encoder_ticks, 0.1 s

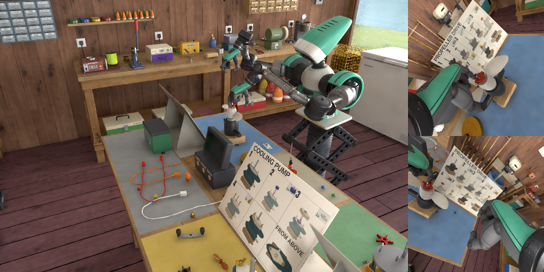R joints 99 56 -46 111 74 -106 44, 495 -233 1142, -1 0 -100, 100 2 -1, 25, tips 16 19 107, 17 75 108, 6 44 74, -10 40 66, -21 39 59. L joints 98 26 -66 95 67 -84 36, 561 -7 1039, -1 0 -100, -88 48 1, 47, tips 15 -4 124, 13 -88 125, 6 -44 75, -10 -40 66, -21 -39 59. Torso joints 196. Base. Camera 1312 1341 1657, -34 -82 -46, -92 39 -1
3169,2688,1520,3311,2894,847,2546,25,16,19,107,17,75,108,6,44,74,-10,40,66,-21,39,59,3160,2344,1296,3127,2808,1096,2462,47,15,-4,124,13,-88,125,6,-44,75,-10,-40,66,-21,-39,59,196,0,0,2048

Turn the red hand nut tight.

3168,2689,1521,3311,2895,848,2545,25,16,19,107,17,75,108,6,44,74,-10,40,66,-21,39,59,3160,2343,1295,3126,2807,1097,2462,49,15,-3,124,14,-92,125,6,-43,74,-10,-40,66,-21,-39,59,196,0,0,2048
